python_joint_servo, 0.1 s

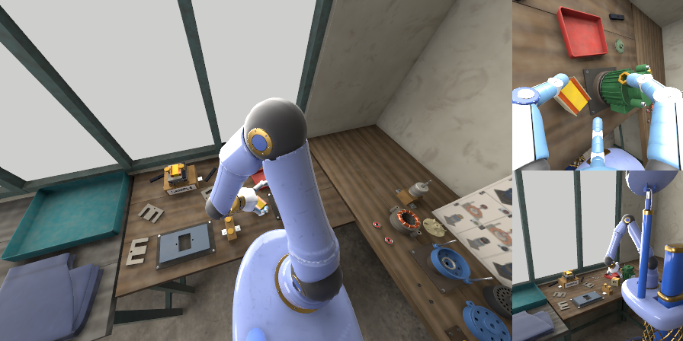R joints -24 28 29 139 106 -64 45, 371 86 119, 48 -57 -67, -45 -81 37, 96, tips 0 -56 147, 49 28 147, -49 28 147. Torso joints 538. Base. Camera 14 143 755, 61 -7 -79, -11 -99 0
arm.servo_j([-0.416, 0.484, 0.498, 2.429, 1.857, -1.117, 0.786])
arm.gripper.move(0.096)
arm.move_thumb(0.000, -0.056, 0.147)
arm.move_index(0.049, 0.028, 0.147)
arm.move_middle(-0.049, 0.028, 0.147)
torso.move(0.538)
base.move(0.000, 0.000, 0.000)

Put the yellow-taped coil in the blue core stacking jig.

arm.servo_j([-0.433, 0.560, 0.469, 2.408, 1.813, -1.123, 0.840])
